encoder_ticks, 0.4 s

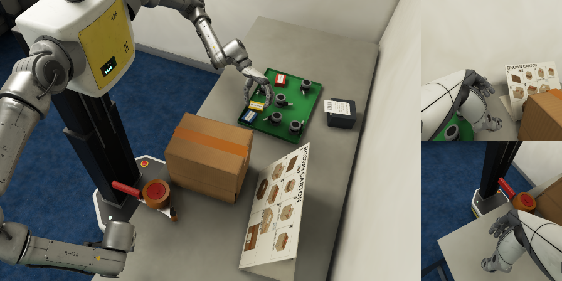R joints 25 81 -67 97 -91 56 84, 341 -474 903, 7 -44 -90, -41 81 -42, 59, tips 13 14 134, 25 89 136, 6 88 135, -11 89 132. L joints 6 57 -39 119 13 -28 84, 561 232 1029, 20 -61 -77, -98 -10 -18, 59, tips 12 -13 134, 25 -88 135, 6 -89 135, -11 -89 131. Torso joints 918. Base. Camera 749 -663 1992, -24 55 -80, 92 39 -1
2333,2974,1281,3154,1017,2683,3007,59,13,14,134,25,89,136,6,88,135,-11,89,132,2121,2694,1605,3400,2193,1725,3007,59,12,-13,134,25,-88,135,6,-89,135,-11,-89,131,918,0,0,2048

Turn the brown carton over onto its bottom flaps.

2333,2973,1281,3154,1017,2683,3007,59,12,14,134,25,89,136,7,88,135,-11,89,132,2062,2465,1800,3348,2523,1381,3133,59,12,-13,134,25,-88,135,6,-89,135,-11,-90,131,919,0,0,2048
